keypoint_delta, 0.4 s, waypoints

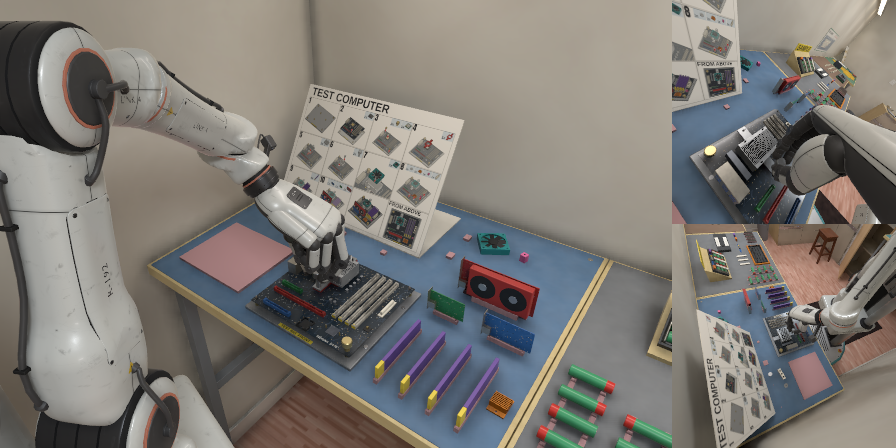R -58 593 734, 0 100 1, 94 0 -33, 8, tips 22 50 176, 34 78 177, 9 82 178, -14 57 88, -30 57 80. Base. Camera 667, -2 56 83, 100 4 0

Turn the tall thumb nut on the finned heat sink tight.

R501502502521500507482500487t503528489i497488495m499484493r500501494l500501496 B500500500
